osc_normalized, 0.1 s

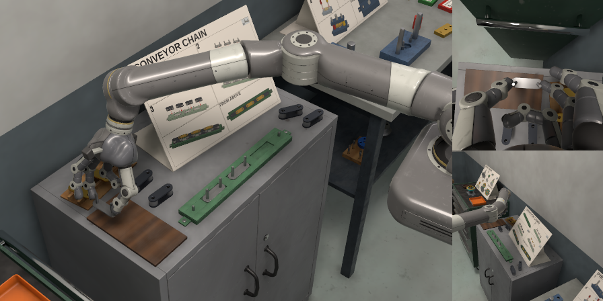R 751 366 87, 4 40 -92, 99 -10 0, 53, tips 0 -41 176, 30 51 178, 0 36 178, -30 -25 119. Base. Camera -52 1139 1210, 39 -63 -67, -85 -52 0

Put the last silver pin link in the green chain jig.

[0.000, 0.000, 0.000, 0.000, 0.000, 0.000, 0.49, 0.000, 0.000, 0.000, 0.000, 0.000, 0.000, 0.000, 0.000, 0.000, 0.000, 0.000, 0.000, 0.000, 0.000, 0.000]
